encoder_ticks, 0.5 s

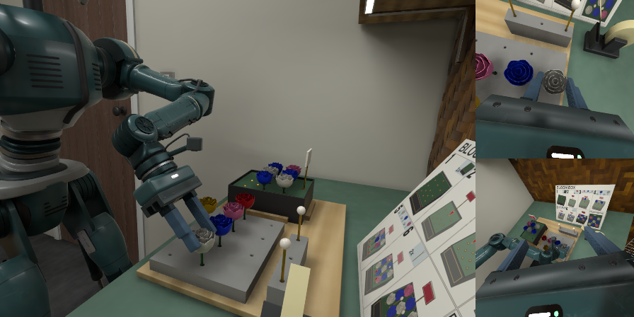R joints 67 63 -9 127 -85 88 30, 397 -232 492, 69 52 -50, 54 -83 -12, 110. L joints 76 -3 -101 83 -144 77 93, 511 -111 91, 65 -6 -76, -8 -100 0, 44. Torso joints 415. Base. Camera 689 -475 322, -30 93 -23, 95 32 4
2806,2764,1947,3489,1080,3053,2389,110,2918,2015,897,2994,406,2924,3111,44,415,0,0,2048

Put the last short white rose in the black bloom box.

2806,2764,1947,3490,1080,3053,2389,110,2942,2021,918,3016,428,2947,3100,37,415,0,0,2048
